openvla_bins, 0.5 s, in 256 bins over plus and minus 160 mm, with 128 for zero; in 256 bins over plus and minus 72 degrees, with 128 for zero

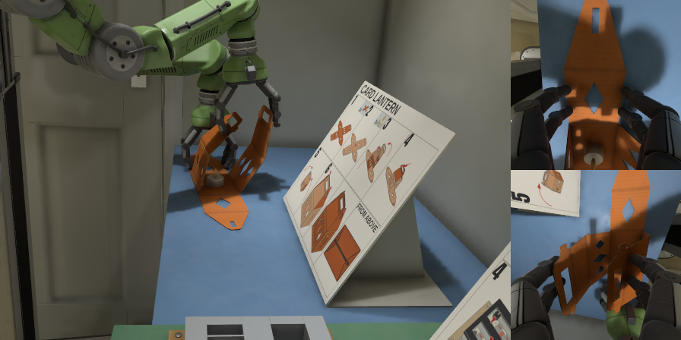R -15 -104 1217, 7 94 35, -97 14 -19, 100, tips 19 -58 147, 18 58 146, -18 57 146, -18 -58 147. L -117 -18 1372, -8 95 31, 97 0 24, 71, tips 18 43 146, 18 -44 146, -18 -44 146, -18 43 145. Base. Camera 436, 6 -95 -31

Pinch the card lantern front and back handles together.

81 129 118 126 125 137 203 128 128 128 128 128 128 128 129 129 128 128 128 128 128 127 128 128 128 155 129 128 128 128 129 129 128 128 128 128 128 128 128 128 128
